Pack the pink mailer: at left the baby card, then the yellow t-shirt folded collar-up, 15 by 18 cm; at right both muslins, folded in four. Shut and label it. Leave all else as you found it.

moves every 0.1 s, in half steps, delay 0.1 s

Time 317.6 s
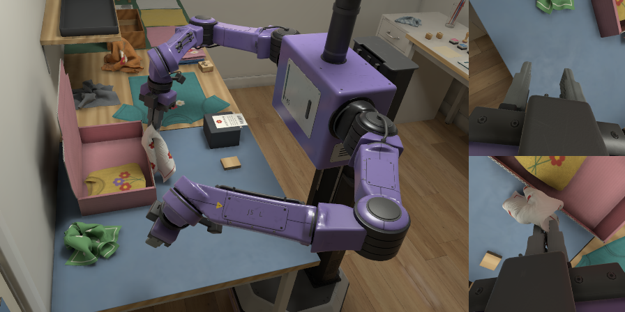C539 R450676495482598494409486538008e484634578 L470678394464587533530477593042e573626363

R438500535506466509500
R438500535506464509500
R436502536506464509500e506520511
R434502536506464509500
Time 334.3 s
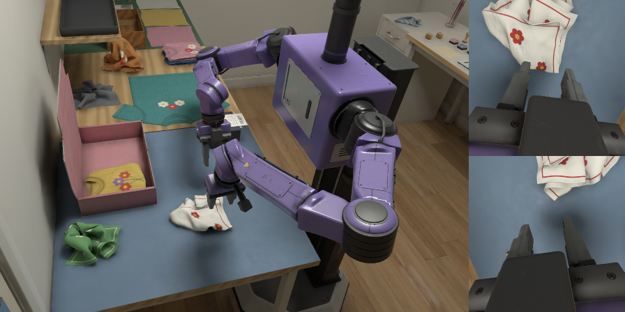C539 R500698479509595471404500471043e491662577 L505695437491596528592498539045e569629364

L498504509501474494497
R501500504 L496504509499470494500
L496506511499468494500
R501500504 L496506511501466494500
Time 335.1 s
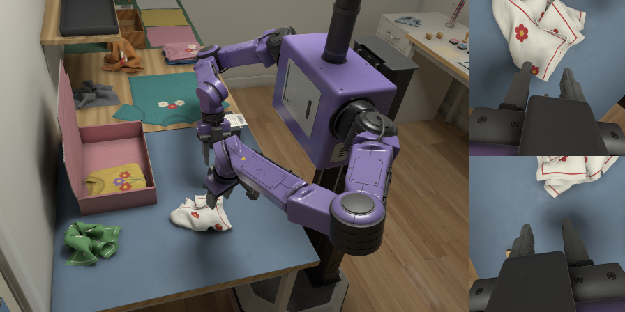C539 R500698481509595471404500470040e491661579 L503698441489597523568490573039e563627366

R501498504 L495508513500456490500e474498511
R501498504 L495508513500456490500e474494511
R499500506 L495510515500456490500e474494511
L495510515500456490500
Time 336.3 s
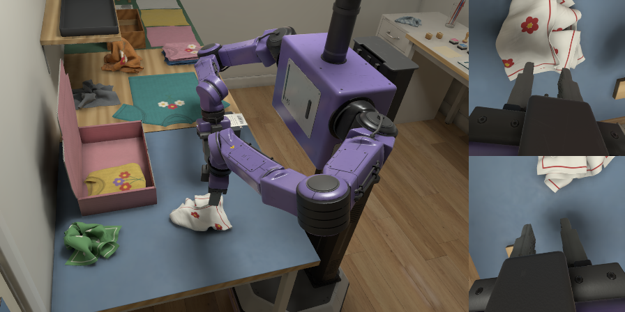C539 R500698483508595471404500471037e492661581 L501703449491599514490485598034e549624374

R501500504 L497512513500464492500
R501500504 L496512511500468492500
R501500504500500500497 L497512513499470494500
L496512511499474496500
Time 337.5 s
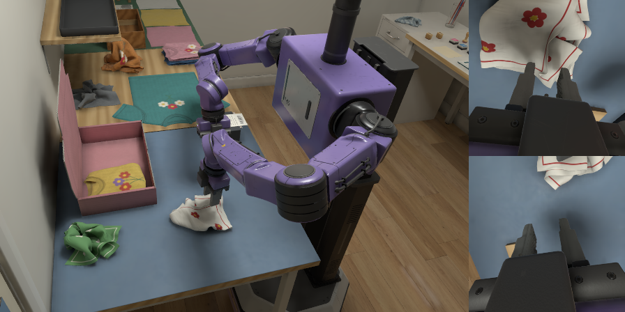C539 R500698484508595471404500471034e492660582 L499711454495599511453488587033e541625380

L499522504
L499524504
L499526504
L500524502
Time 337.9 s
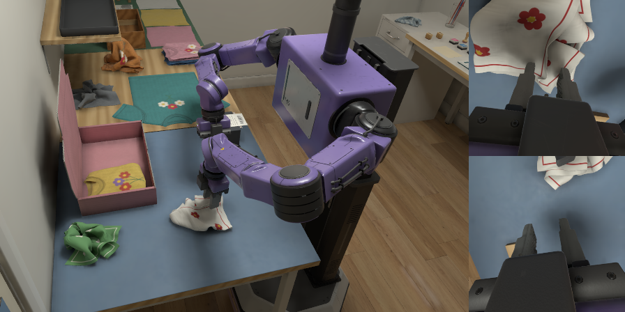C539 R500698484508595471404500471034e492660582 L499715454495599511453488587033e539627381

L500522502e498520500
L500516502e498514500
L500512502500500500497e498508500
Le500504500
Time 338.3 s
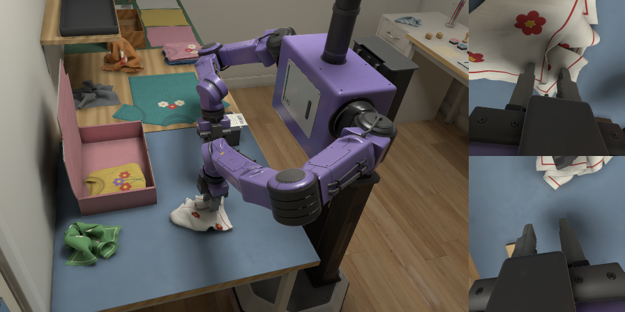C539 R500698484509595471404500471034e493660582 L499718455495599511453488587030e539629382

hold
L500500500
hold
hold
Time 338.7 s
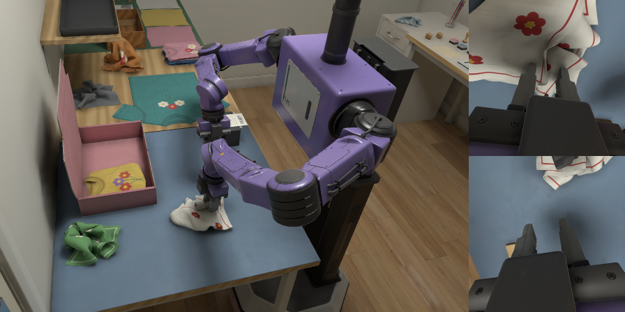C539 R500698484508595471404500471034e492660582 L499718455495599511453488587030e539630382

L500500500500500500503
hold
hold
L500500500500500500497
hold
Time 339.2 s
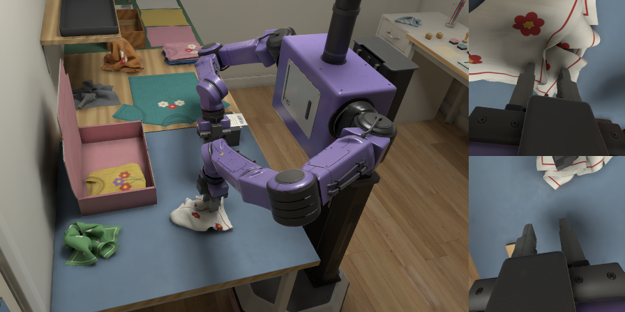C539 R500698484508595471404500471034e492660582 L499718455495599511453488587033e539630382

hold
hold
hold
L500500500500500500494
L502500498
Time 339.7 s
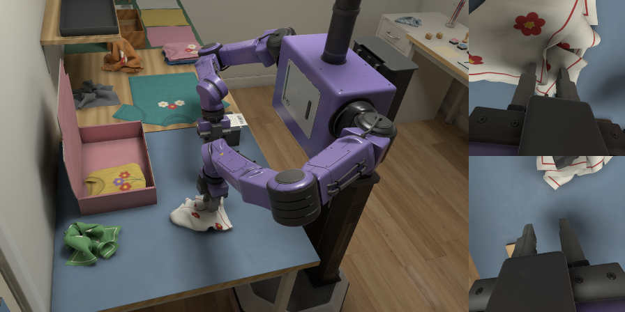C539 R500698484508595471404500471034e492660582 L499718455495599511453488587024e539630382

L503500495500500500494
L505500493
L505502493500500500494
L505502493
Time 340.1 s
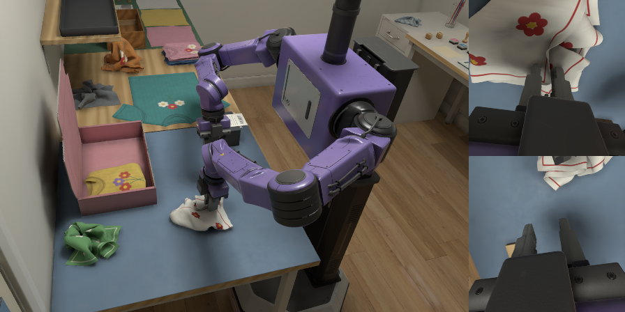C539 R500698484508595471404500471034e492660582 L499718454495599511453488587012e540630381

L505502493500500500496
L505500493
L505500493500500500495
L505500493
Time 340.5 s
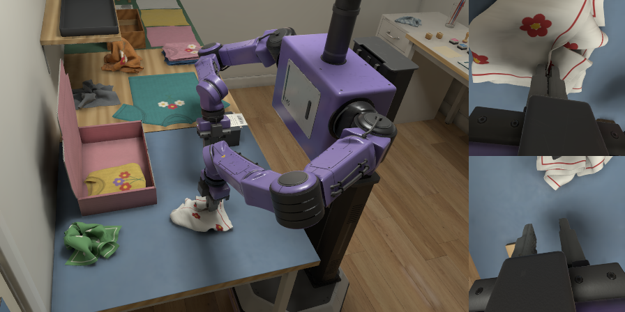C539 R500698484508595471404500471034e492660582 L500719453495599511453488587002e541630380

L503502493
hold
hold
hold
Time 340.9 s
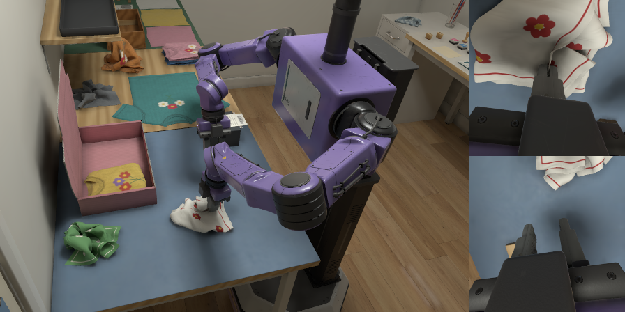C539 R500698484508595471404500471034e492660582 L500719452495599511453488587002e541630379

L501486496500502502500
L503470493502504502500
L506454489505506503500
L507446486504508501500
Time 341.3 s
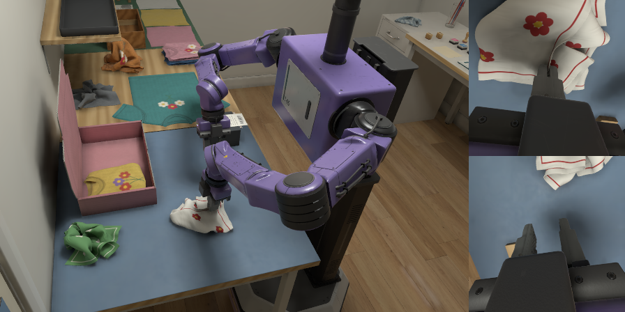C539 R500698484508595471404500471034e492660582 L501715451494599512455486588002e544627377

L510448480505510503500e541482471
L511452475507512503500e548488468
L516456466507512503500e558494464
L516458458507512503500
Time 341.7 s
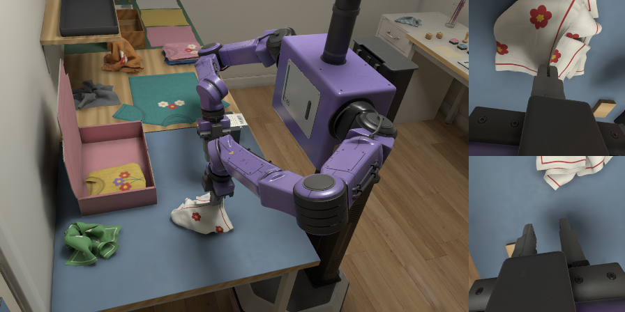C539 R500698484509595471404500471034e492660582 L503706446493598517461482590002e552624372

L519462451509514502500
L520466449509514502500
L520476449509514502500
L521486451509512502500
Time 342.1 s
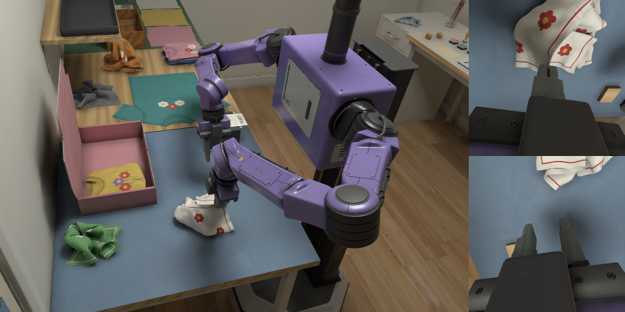C539 R500698484509595471404500471034e492660582 L506699437493597522469476592002e565624366

L523500450509512502500
L522508449509510502500
L524518448509510502500
L523524450509510502500
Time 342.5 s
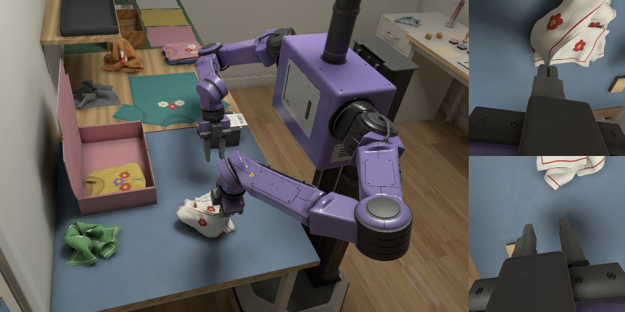C539 R500698484509595471404500471034e492660582 L510700428493596528476471592002e578627362

L523530452509510502500
L521532455509508502500
L520538457508508500500
L518544460506508501500
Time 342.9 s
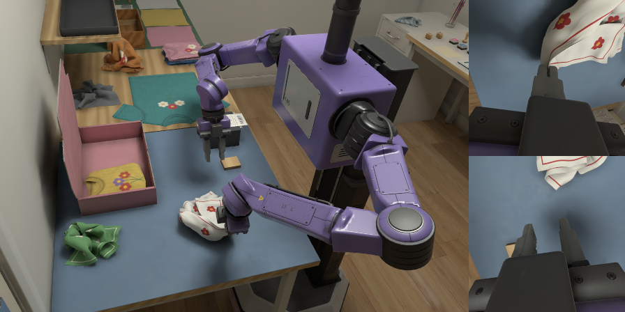C539 R500698484508595471404500471034e492660582 L514706420493594534481465592002e587630361

L519552461506508501500
L515556464507506503500
L514552471506506501500
L510542480
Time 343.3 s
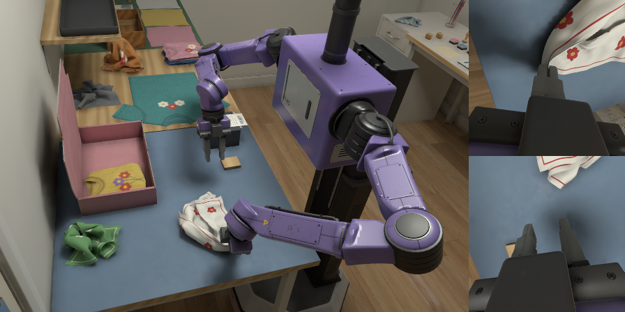C539 R500698484508595471404500471034e492660582 L517715413494592538485461591002e591633361

L506524489
hold
hold
hold
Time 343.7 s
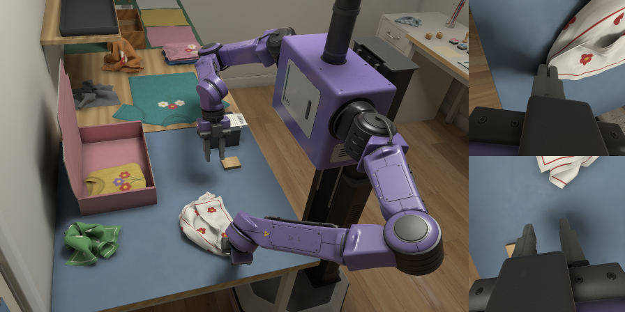C539 R500698484508595471404500471034e492660582 L517718412495592539486461591002e591633361

L500500500500500500510
L500500498498500500508
hold
L502498498496500501507
L502498498494500499500
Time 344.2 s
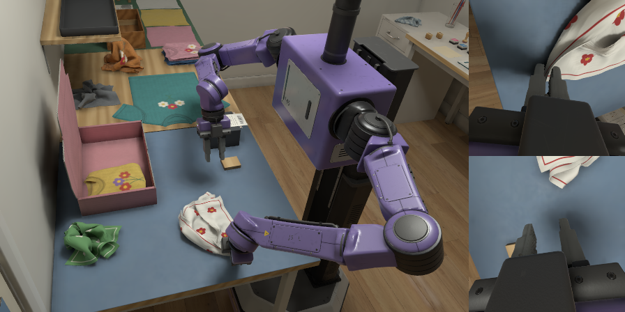C539 R500698484508595471404500471034e492660582 L517719412495592538486462591010e591633361

L501498496492500500507
L501500496491500498500
L501498496489500498504
R502500498 L502496498489502498500
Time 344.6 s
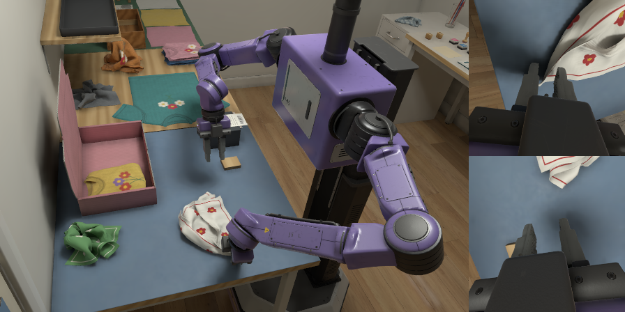C539 R500698484508595471404500471034e492660582 L518718411495594533486466593028e590633361

R503502493502498500500 L502490500487506498500
R506504480506496501500 L504480499485514499500e492498502
R512508467511492504500 L504468499481522498504e490496500
R516510458511490506500 L506462501481530498500
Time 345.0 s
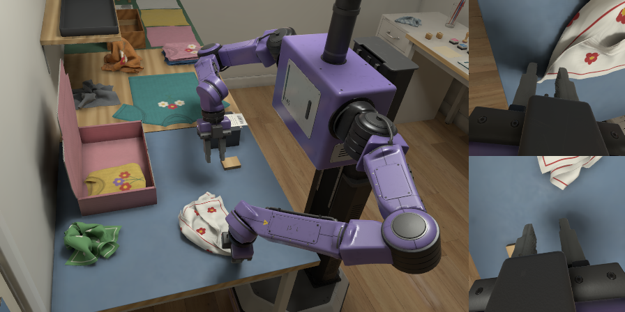C539 R501698482509596474405500469034e490661577 L518716411497597526491474596032e589632361

R517512456513488505500e479508427 L507464503482534500500
R515510462511490504500 L507474505486536501500
R512508469509492504500 L505484505490536502500
R509508474507494505500 L505494505492536502500
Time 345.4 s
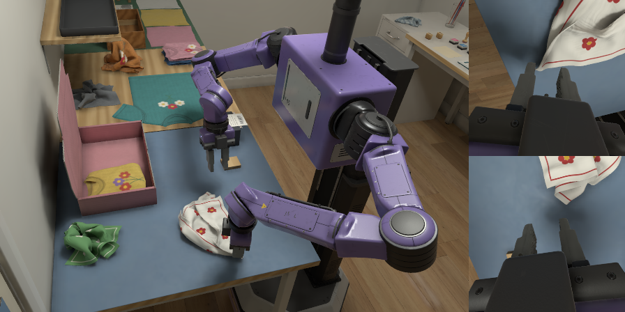C539 R503700475508598482407500463034e487661565 L519710411502599515511484598032e587631361

R509510476507494505500 L505496503494536501500
R509508476507494503500 L505498503494538501500
R508508478507494503500 L505498503495540503500
R508508478507494503500e499506464 L503498505495544503500
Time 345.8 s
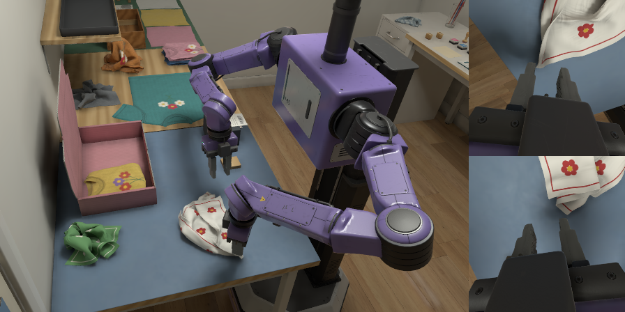C539 R505702470506599486409500459034e485661558 L520709412504599511534488593032e585630361

R508510480507494503500e499504464 L503498505495544503500
R508510480505494505500e501504463 L503498505495544503500
R508508480505494505497 L505498505497544505500
R506508480505494503500 L505498505497544505500
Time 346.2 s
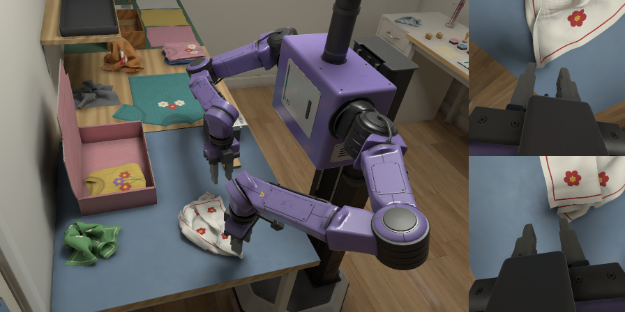C539 R506704466504599491410500456034e485661552 L521709413504600507558492581032e583630361

R508508480507494503500 L505498503496544503500
R507508482507494503500 L503498504496544503500
R507508482505494503500 L503498504496542503500e498506498
R505508485505494503500 L503500505496540503500
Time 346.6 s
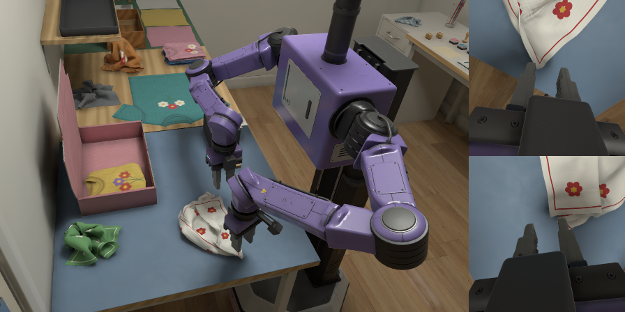C539 R507705463502600495412500453031e485660546 L521709413503600504578495562032e583630361

R505506487 L503500505498538502500
R505506487504496501500 L503500504498536502500
R504506489502496502500 L503498504498534502500
R504506489502496502500 L503498504498530502500
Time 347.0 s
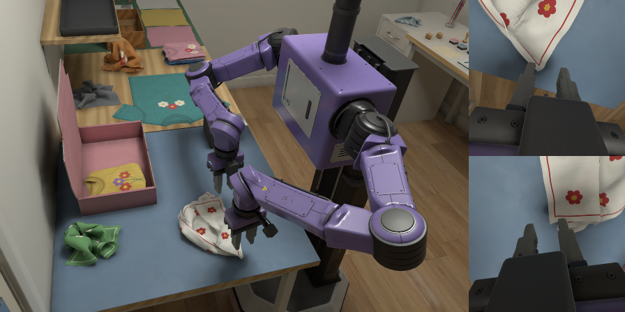C539 R508706460501600497413500450031e485660542 L522709414502600502591497542032e583631361

R504504491502498502500 L501498504498528502500
R503504493502498502500 L500500502498522502500
R503502493502498502500 L500500502498518502500
R501502496 L500500502500512502500
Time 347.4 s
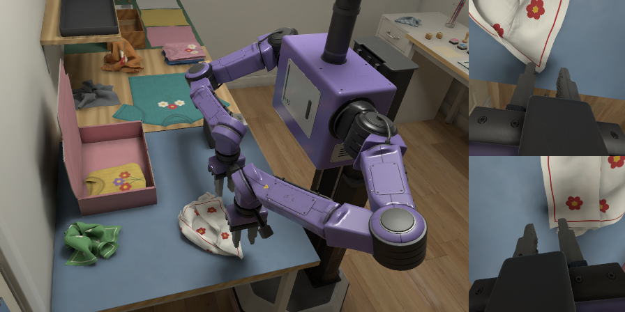C539 R509707459500600499414500448031e485660539 L522709415501600501596499527032e583630361

L500500502500508500500
L500500500500504500500
R500500500
hold
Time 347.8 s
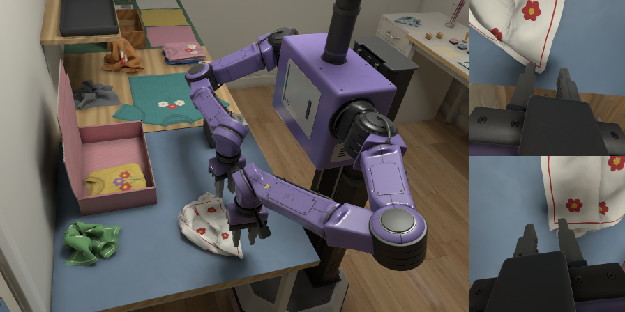C539 R509707458500600500414500448031e485660539 L522709415500600501598499522032e583630361

hold
R497532505498504502500e512526508 L501528504500508502500
R493562507499510504500e518544517 L502554508499514504500
R494574509499510504500e520548520 L502566508499516504500
R495560507499508504500e517536515 L499554506498512502500
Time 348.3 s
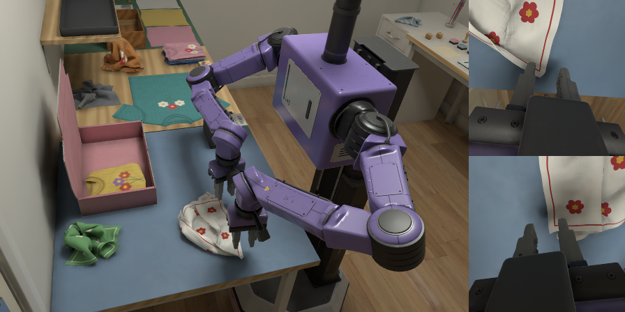C539 R508714459499600499413498451031e488665541 L522715415499600500599501517032e581633362

R499540504498504502500 L498536502
R500526502 L500524502
R500514500 L500514500
R500508500 L500508500
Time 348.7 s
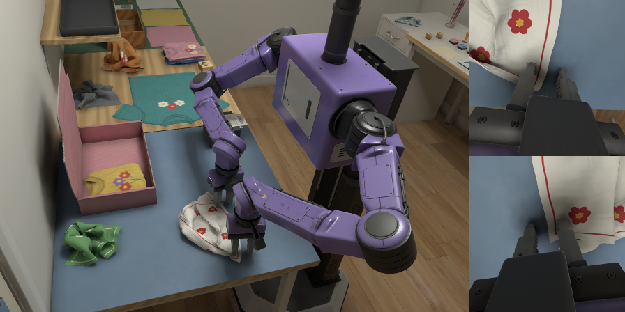C539 R508721460497600499412497453031e489668542 L522721416499600500599501513032e579634362

L500506500
hold
L500504500502500500500
hold
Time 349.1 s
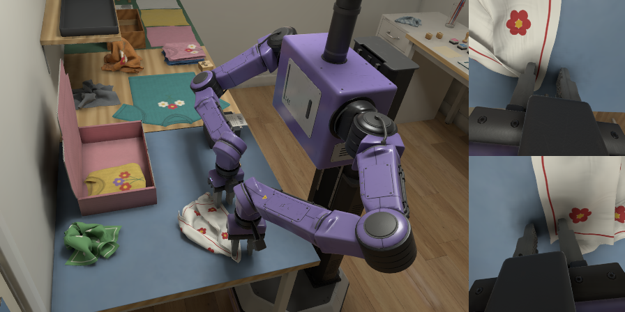C539 R508721460496600498412496453031e489668542 L522721416498600500599502513032e579634362

hold
hold
R500506500500500498497 L500504500500500498496
R498506498
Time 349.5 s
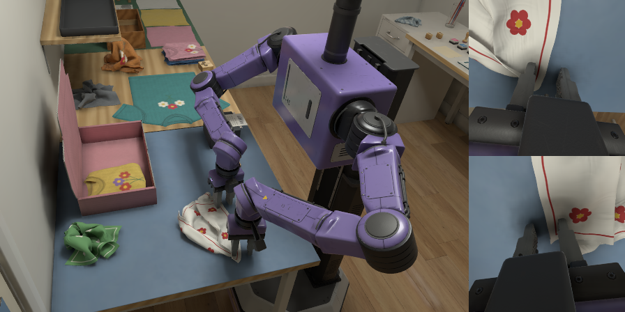C539 R508721460496600498412496453029e489668542 L522721416498600500599502513028e579634362

R498506498500500498495 L498504500500500500496
R496506499 L496504499
R496506499500500500496 L496504499502500500496
R495506497 L494504499
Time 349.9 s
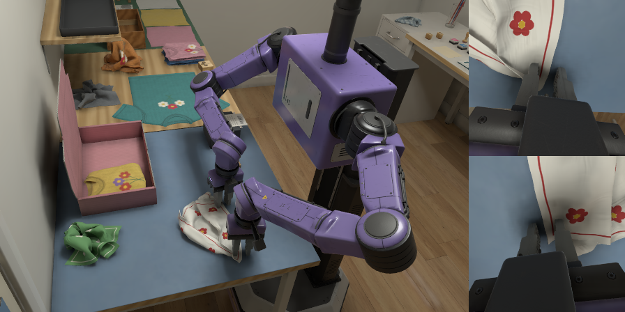C539 R507721459496600498412495454020e489668542 L522721416497600500599503513020e579634362

R495506497500500500496 L494504499500500500496
R493506497 L493504497
R493506497500500500495 L493504497500500500495
R493506497 L493504497
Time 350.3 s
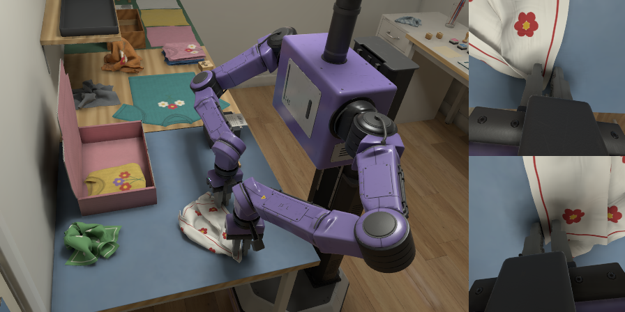C539 R506721459495600497412495454011e489668542 L521721416497600500599503512012e578634362

R493506497498500502497 L494504499500500502497
R493506497 L493504497
R493508497498500502497 L493506497500500502497
R493506497498500502500 L493504497501500504500
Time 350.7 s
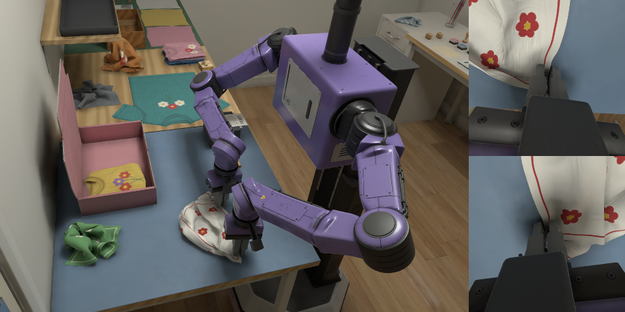C539 R506721458494600496412493454007e489668542 L520721416496600500599504512002e578634362

R493508497 L493504497499500504500
R493508497 L494504499499498504500
L496504499499498504500
hold
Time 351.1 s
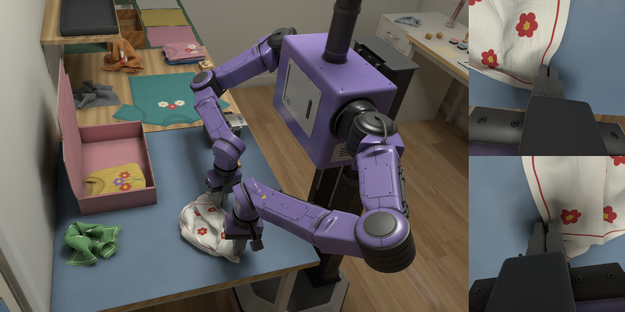C539 R505721458493600496412492454007e489668542 L519721416493600499599507513002e578634362

hold
hold
R498502500 L500500500502500498500
R498494500502502498500e500500498 L500494500501498496500e504504499
R498484502503504495500e497494496 L500484500501496494500
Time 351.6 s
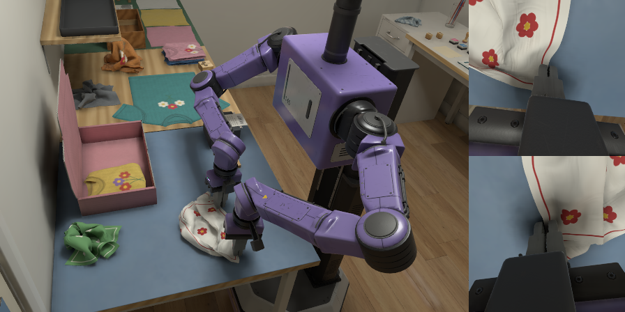C539 R505721458493600496412492454006e489668542 L519721416493600499599507513001e579634362

R500474502505506493500e495488495 L498474502501496494500
R503466504504508491500 L501468504502496491495
R503464504504508491500 L501468504502496491500
R501470504503506493500 L500474502501496494500
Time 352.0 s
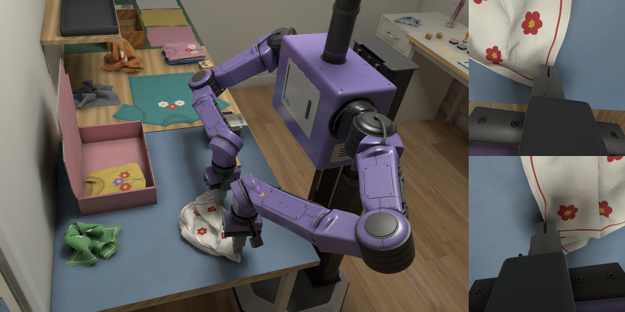C539 R505716458497600498410497457002e488665541 L519717416497600500599503515000e578633362

R500480502503504495500 L500482500501496496500
R500490500502502498500
hold
L500500500
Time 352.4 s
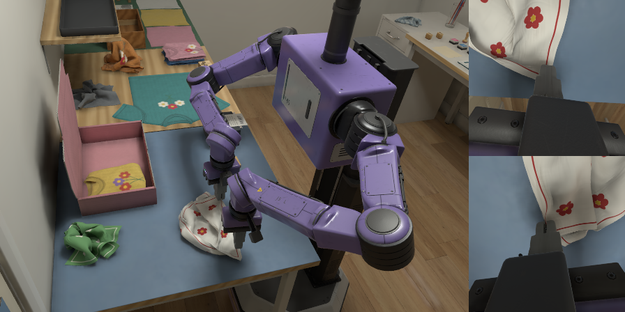C539 R505713459500600500409500459002e486663541 L519714416500600501598500518000e578632362

hold
L500500500500500500510
L502502500500500502509
L502504502498498502521
L504508501499498504500
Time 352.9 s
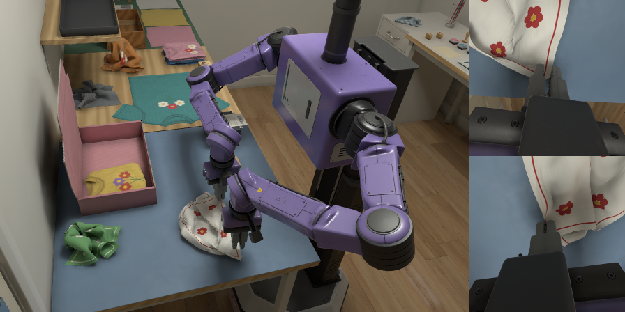C539 R505713459500600500409500459002e486663541 L519714416499600501598500518008e578632362

L502510502497498505515
L504512501497498507500
L504514501
L504516501
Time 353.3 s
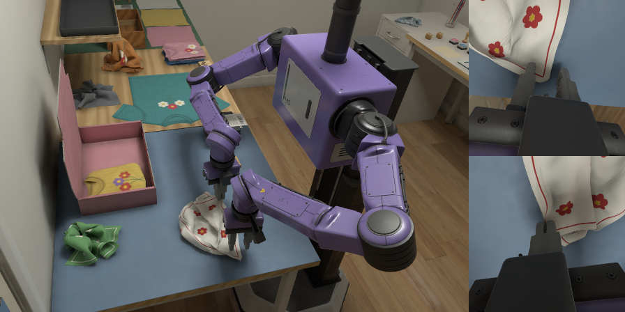C539 R505713459500600500409500459002e487663541 L520716416496600499598504519032e579633362

L504518501
L504520501
L504522501
L502522502
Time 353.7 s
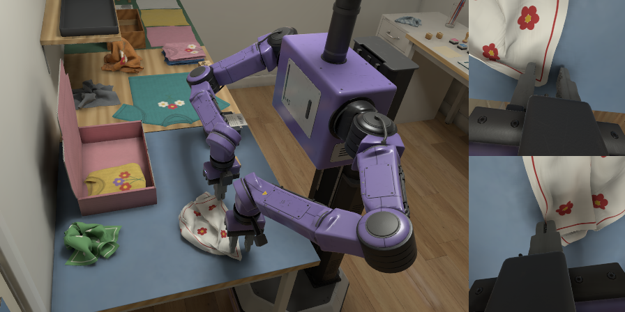C539 R505713459500600500409500459002e487663541 L520719416496600499598505519032e579634362

L502516502
L500510500
hold
hold
